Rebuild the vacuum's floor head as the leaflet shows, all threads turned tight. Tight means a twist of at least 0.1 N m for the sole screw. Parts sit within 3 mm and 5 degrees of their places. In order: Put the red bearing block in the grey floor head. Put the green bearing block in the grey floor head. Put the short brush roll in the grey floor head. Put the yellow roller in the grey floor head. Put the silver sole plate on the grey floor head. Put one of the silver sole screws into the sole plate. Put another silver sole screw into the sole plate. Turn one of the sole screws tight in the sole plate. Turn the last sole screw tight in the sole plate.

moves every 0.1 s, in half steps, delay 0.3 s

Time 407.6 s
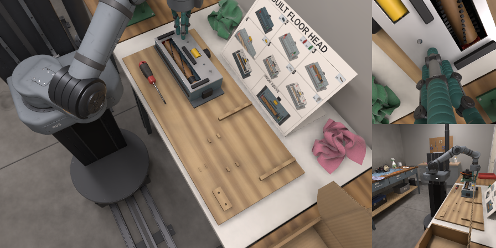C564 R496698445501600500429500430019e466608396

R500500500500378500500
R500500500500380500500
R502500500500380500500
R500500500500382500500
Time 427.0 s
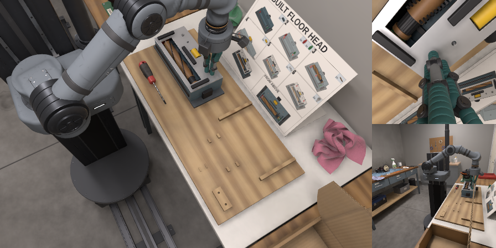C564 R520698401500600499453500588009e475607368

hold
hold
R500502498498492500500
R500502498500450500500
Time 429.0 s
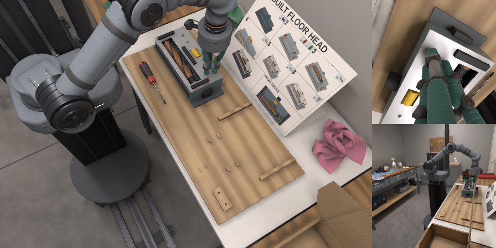C564 R520697401500600500529500404019e476601369

R500500500500382500500
R500500500500380500500
R500500500500378500500
R498500500500380500500
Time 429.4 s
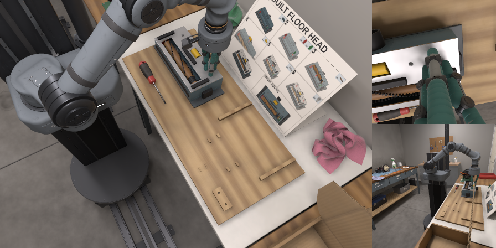C564 R520697401500600500593500463019e476600370

R500502500500380500500
R500502500498380500500
R500502500498380500500e498504502
R500502500500380500500
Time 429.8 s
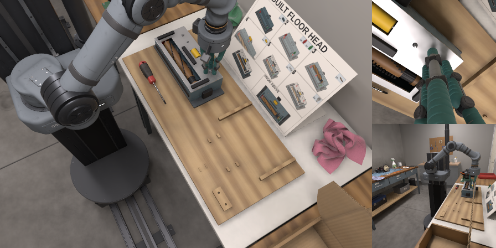C564 R520697401500600501587500550019e477598370

R500502500500390500482
R500500500500432500500
R500500500500474500500
R500500500
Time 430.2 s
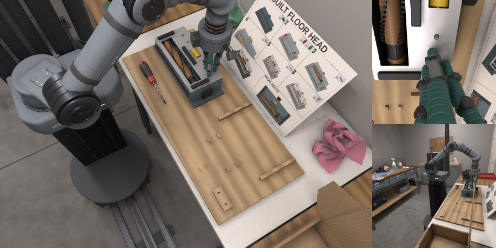C564 R520698401500600500515500599019e477599370

hold
hold
hold
hold
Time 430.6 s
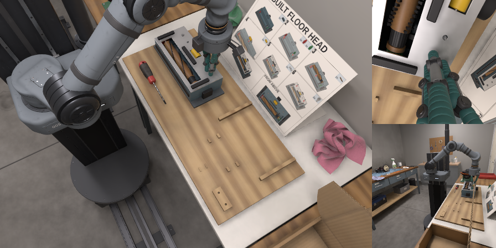C564 R520698401500600500494500600010e477598371

R500500502500550500500
R500500502500600500500
R500500502500620500500
R500500502500620500500
R500500502500620500500
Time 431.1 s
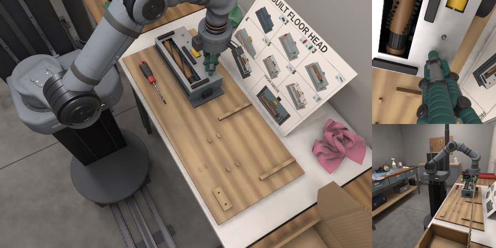C564 R520698401500600500509500600010e477598371

R500500502500620500500
R500498502500620500500e498510496
R500498502500620500500
R500498502502618498500
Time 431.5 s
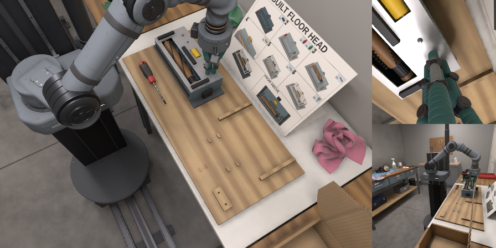C564 R520698401500600500577500564010e477599371

R500498502500620498500
R500498502500620500500
R500498502500620500500
R500498502500620500500
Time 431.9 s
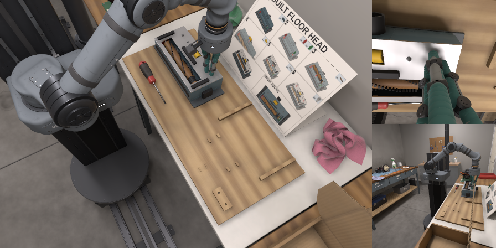C564 R520698401500600500595500469010e477600370

R500498502500618498500
R500498502500620498500
R500498502500620498500
R500498502500620500500e498512496
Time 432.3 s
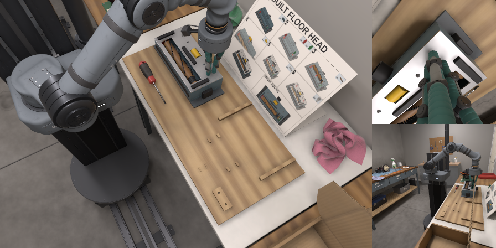C564 R520698401500600499535500406010e477601370

R500498502500618500500
R500498502500620498500
R500498502500620498500
R500498502500620498500
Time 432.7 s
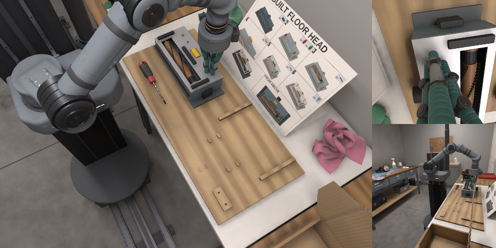C564 R520698401499600499448499415010e476603370

R500498502500620500500
R500498502500620500500
R500498502500618498500
R500498502500620498500
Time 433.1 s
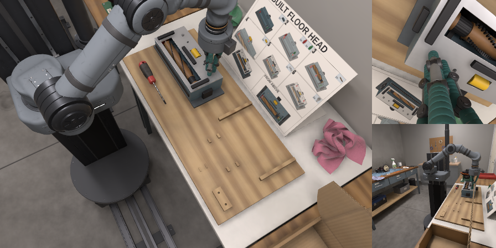C564 R520698401500600499403500476010e476604369

R500498502500612500510e498516496
R500498502500570500509
R500498502500524500500
hold
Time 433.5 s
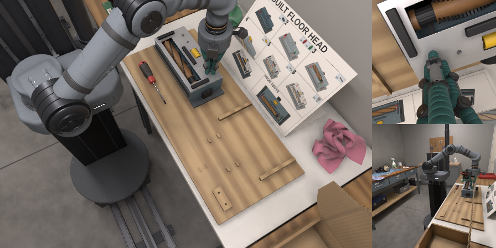C564 R520698401500600500421500561010e475605368

R500502498500500500500
R500500498
hold
hold
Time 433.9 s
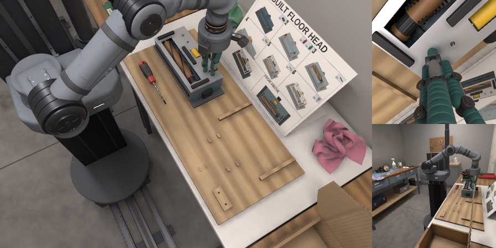C564 R520698402500600500453500588019e475607368

hold
R500500500500450500500
R500500500500400500500
R500500500500382500500
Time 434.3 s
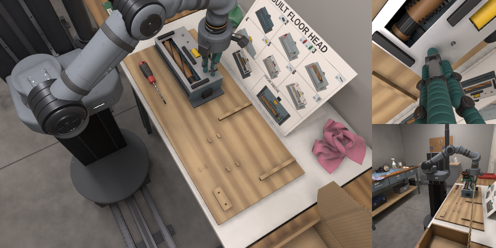C564 R520698401500600500453500588019e475607368

R500500500500380500500
R500500500500380500500
R500500500500380500500
R500500500500382500500
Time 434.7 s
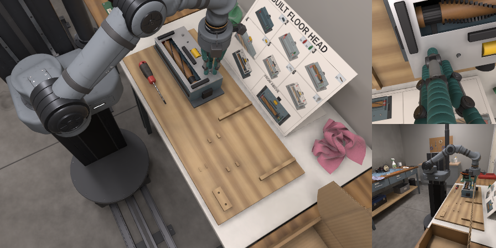C564 R520698401500600500407500538019e475605368

R500500498500380500500
R500500500500380502500
R500500500500380502500
R500500502500380500500
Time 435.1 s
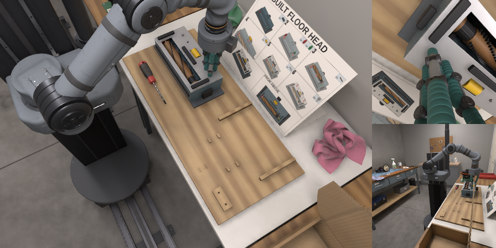C564 R520698401500600500413500451019e476603369

R500500500500380500500
R500500500500380500500e498500500
R500500500500380500500
R500500498500380502500
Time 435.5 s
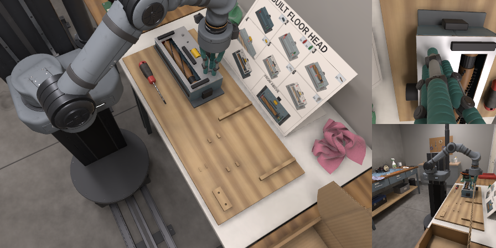C564 R520698401500600500484500401019e476601370

R500498500500380502500
R500500500500380500500
R500500500500380500500
R500500500500380500500
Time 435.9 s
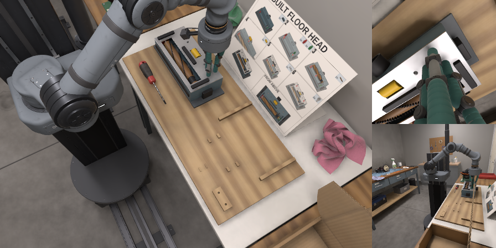C564 R520698401500600500568500426019e476601370

R500500500500380500500
R500500500500380500500
R500502500500380502500
R500502500500380502500
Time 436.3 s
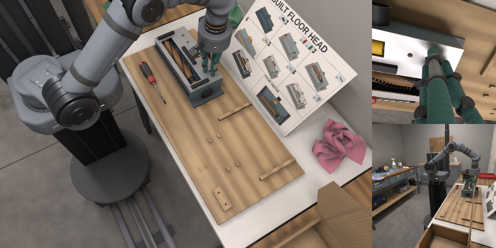C564 R520698401500600500600500508019e477599370

R500502500500382500500
R500500500500382498500
R500500500500388500481
R500500500500430500500
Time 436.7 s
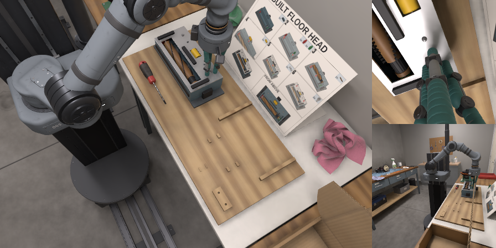C564 R520698401499600500556500583019e477599371

R500500500500476500500
R500498500500496500500
R500498502
hold
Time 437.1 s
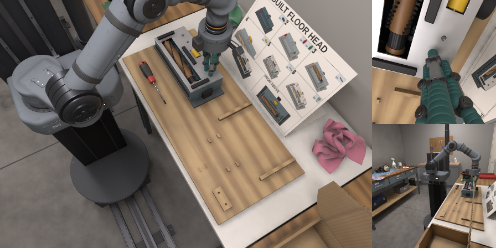C564 R520698401500600500496500600015e477598371

hold
hold
R500498502500550500500
R500498502500600500500e498504496
R500498502500620500500
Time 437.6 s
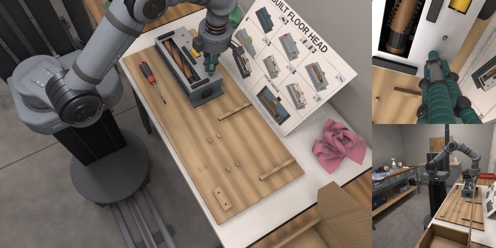C564 R520698401500600500495500600010e477598371

R500498502500620500500
R500498502500620500500
R500498502500620500500
R500498502500620500500e494508494
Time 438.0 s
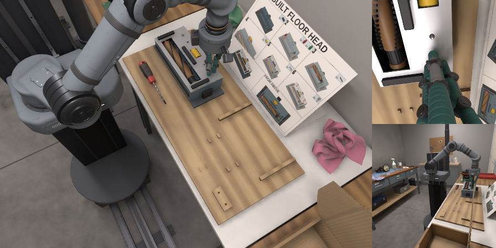C564 R520698401500600500541500591010e477599371

R500498502500620500500
R500498502500620500500
R500498502500620500500
R500498502500620500500
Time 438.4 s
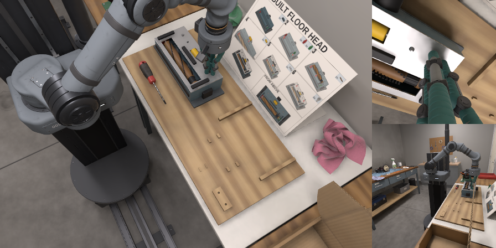C564 R520698401500600500599500513010e477600370

R500498502500618500500
R500498502500618498500
R500498502500620498500
R500498502500620500500e498510496
